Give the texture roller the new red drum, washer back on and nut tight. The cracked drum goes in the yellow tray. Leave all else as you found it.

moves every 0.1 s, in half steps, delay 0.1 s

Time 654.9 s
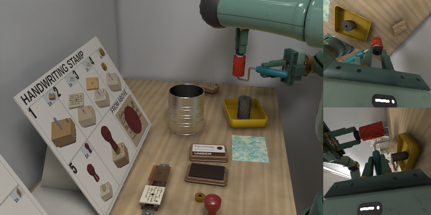C525 R573606534404500471500600500021e695610528 L558594546500600501493499600024e530546479

L501502498498612499500e509544504
L501500498499612502500
L501500498500612500500
L502502497498612499500
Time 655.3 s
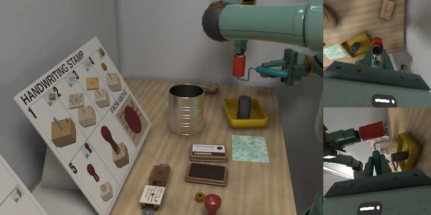C525 R574606534404500471500600500021e695610528 L558594546500600501570499572024e532555480

L501502498497610501500
L501502498497612501500e508512503
L501502498500612500500e502502501
L501502498500610500500e500498500
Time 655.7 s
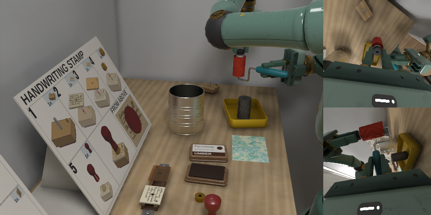C525 R574606534404500471500600500021e695610527 L558594546500600500600500507024e534560481

L501502498500610500500e501498503
L504502498500606500500
L504500498499566502500
hold
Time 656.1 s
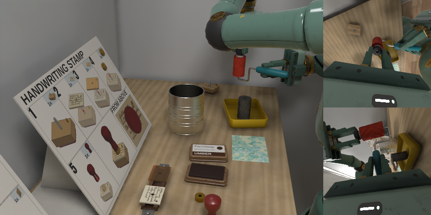C525 R574607534404500471500600500021e695610527 L558594546500600501569501428024e534561481

L503502499498504499500
hold
hold
L504500498500452500514
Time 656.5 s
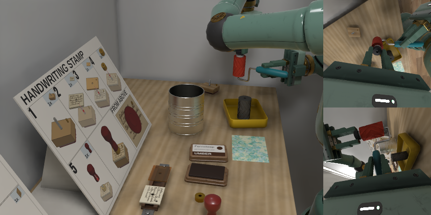C525 R574607534404500471501600500021e695610527 L558594546500600500566500425024e535562481

L504500498500404500508
L501500498500388500500
L500498500500388500500e489470495
L500498500500388500500
